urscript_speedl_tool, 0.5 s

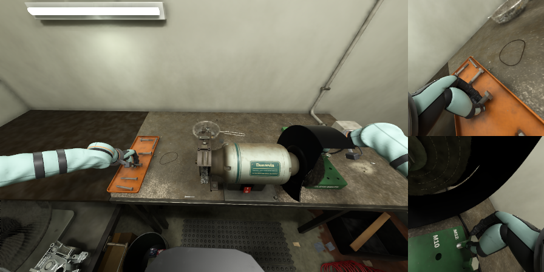R 472 454 385, 3 100 3, -49 -1 87, 12, tips 13 28 104, 18 51 105, 4 53 105. L -323 534 377, 6 100 -3, -3 -3 -100, 5, tips 13 -31 104, 17 -48 105, 4 -49 105. Base. Head 2 40. Camera 551, 0 68 73, 100 0 0

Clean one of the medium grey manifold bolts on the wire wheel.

speedl(in_tool([0.000, 0.000, 0.000, 0.00, 0.00, 0.00]), a=5) # right
rq_move(254) # right
set_thumb([0.000, 0.000, 0.000]) # right
set_index([0.000, 0.000, 0.000]) # right
set_middle([0.000, 0.000, 0.000]) # right
speedl(in_tool([0.004, 0.002, -0.065, 0.00, 0.00, 0.00]), a=5) # left
rq_move(255) # left
set_thumb([0.000, 0.000, 0.000]) # left
set_index([0.000, 0.000, 0.000]) # left
set_middle([0.000, 0.000, 0.000]) # left
set_base([0.000, 0.000, 0.000])
set_head([0.00, 0.00])
